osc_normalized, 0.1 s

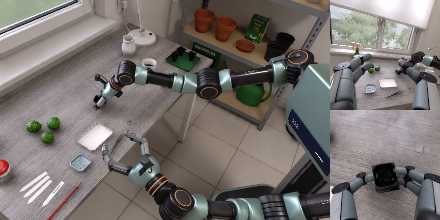R 773 -454 24, 47 -24 -85, -45 -89 0, 29, tips 0 -23 130, 12 24 131, -12 22 131. L 729 -62 246, 54 -83 12, -84 -53 11, 58, tips 0 38 146, 12 -37 147, -12 -37 147. Camera 769 394 860, -23 -66 -71, -97 22 12

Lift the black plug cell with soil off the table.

[0.000, 0.000, 0.000, 0.000, 0.000, 0.000, 0.77, 0.000, 0.000, 0.000, 0.000, 0.000, 0.000, 0.000, 0.000, 0.000, 0.000, 0.000, 0.000, 0.000, 0.000, 0.000, 0.08, 0.000, 0.000, 0.000, 0.000, 0.000, 0.000, 0.000, 0.000, 0.000]
